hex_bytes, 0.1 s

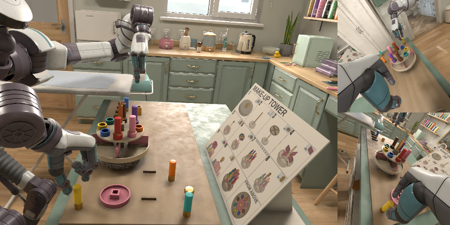R -192 407 509, 2 100 3, 54 -3 84, 18, tips 21 31 154, 23 85 155, 9 55 93. L -108 283 1019, 0 100 1, -17 -1 99, 19, tips 21 -30 153, 22 -86 155, 8 -55 93. Camera 1343, 3 39 92, 100 -7 0

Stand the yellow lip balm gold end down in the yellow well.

7FE7FB863800800800EC38008008008008008008008008008007FE800800800800D60800800800800800800800800800
